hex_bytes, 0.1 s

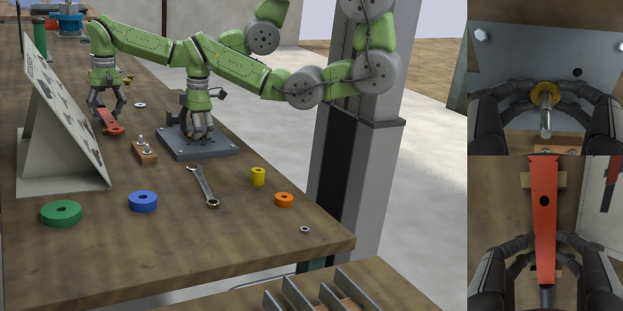R -357 508 1439, 3 100 -7, -91 0 -41, 27, tips 18 -21 145, 18 22 146, -18 22 146, -18 -21 145. L -75 514 1305, 0 100 0, 45 0 -89, 29, tips 18 24 130, 18 -21 130, -18 -22 130, -18 23 131. Base. Camera 1424, 3 39 92, 100 -7 0

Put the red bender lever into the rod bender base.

800800800800800800E7F8008008008008008008008008008008008008038087BE800800800BCA80080F802800800800800800800800800800800800800
